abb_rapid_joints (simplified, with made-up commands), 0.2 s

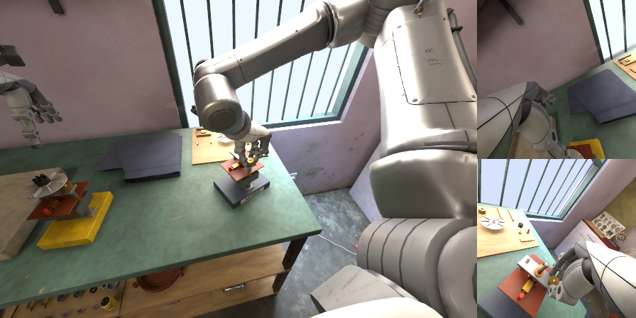R joints 117 64 -107 123 -88 99 -32, 466 -248 155, 1 -1 -100, 27 -96 2, 15, tips 16 34 134, 26 65 135, 7 66 135, -11 44 69. L joints 77 57 -44 115 66 -99 66, 659 191 275, 0 0 -100, -100 0 0, 104, tips 9 10 133, 25 -112 135, 6 -113 135, -11 -113 131. Torso joints 629. Base. Head -27 41. Camera 131 -38 496, 67 -35 -65, -46 -89 0
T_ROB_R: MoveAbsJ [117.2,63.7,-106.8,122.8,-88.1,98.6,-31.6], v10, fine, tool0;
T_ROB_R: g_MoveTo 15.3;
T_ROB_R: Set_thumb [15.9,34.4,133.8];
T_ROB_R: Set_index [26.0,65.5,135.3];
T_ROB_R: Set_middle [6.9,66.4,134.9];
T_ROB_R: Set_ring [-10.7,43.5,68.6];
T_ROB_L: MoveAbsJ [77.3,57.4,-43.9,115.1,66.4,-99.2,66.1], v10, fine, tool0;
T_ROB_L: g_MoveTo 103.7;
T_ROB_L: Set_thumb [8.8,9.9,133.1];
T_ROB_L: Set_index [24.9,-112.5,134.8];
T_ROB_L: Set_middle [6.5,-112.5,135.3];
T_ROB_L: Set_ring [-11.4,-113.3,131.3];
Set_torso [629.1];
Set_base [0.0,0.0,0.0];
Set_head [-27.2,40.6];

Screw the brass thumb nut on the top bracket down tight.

T_ROB_R: MoveAbsJ [116.4,60.0,-110.0,113.8,-76.4,102.3,-15.7], v200, fine, tool0;
T_ROB_R: g_MoveTo 0.3;
T_ROB_R: Set_thumb [17.5,50.3,128.3];
T_ROB_R: Set_index [24.0,56.5,132.3];
T_ROB_R: Set_middle [5.9,58.4,131.9];
T_ROB_R: Set_ring [-10.7,43.5,65.7];
T_ROB_L: MoveAbsJ [77.3,57.4,-43.8,115.2,66.5,-99.3,66.1], v10, fine, tool0;
Set_torso [628.3];
